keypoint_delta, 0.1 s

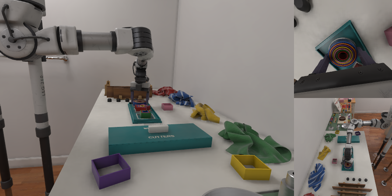R -35 239 994, 0 100 1, 98 1 -22, 81. Base. Camera 272, 1 21 98, 100 -4 0

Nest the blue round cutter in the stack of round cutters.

R500501500485500503515500497 B500500500
